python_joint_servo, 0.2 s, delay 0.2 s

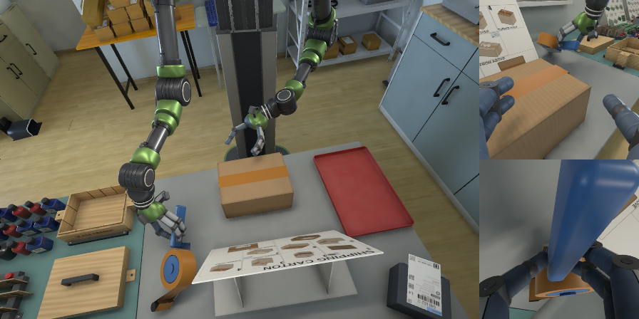R joints 3 21 71 -2 -71 -82, 687 -172 877, 39 59 -70, -10 79 61, 16, tips 0 -18 145, 12 17 145, -12 13 146. L joints -25 -37 115 80 -42 4, 361 8 942, 87 -43 -26, -47 -88 -11, 101, tips 0 60 146, 12 -59 147, -12 -59 147. Torso joints 698. Base. Camera 925 136 1611, -59 -15 -79, -11 99 -11
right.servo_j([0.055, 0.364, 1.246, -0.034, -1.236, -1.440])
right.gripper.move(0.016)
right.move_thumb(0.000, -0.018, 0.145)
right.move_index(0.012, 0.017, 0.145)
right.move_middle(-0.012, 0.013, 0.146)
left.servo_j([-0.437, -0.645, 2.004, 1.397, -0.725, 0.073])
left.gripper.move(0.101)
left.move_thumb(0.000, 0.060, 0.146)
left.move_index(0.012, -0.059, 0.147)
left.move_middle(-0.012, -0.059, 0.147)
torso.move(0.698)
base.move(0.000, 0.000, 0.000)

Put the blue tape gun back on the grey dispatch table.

right.servo_j([0.113, 0.302, 1.244, -0.109, -0.924, -1.927])
right.gripper.move(0.001)
right.move_thumb(0.000, 0.013, 0.130)
right.move_index(0.012, -0.012, 0.130)
right.move_middle(-0.012, -0.007, 0.136)
left.servo_j([-0.438, -0.646, 2.004, 1.398, -0.724, 0.072])
left.gripper.move(0.102)
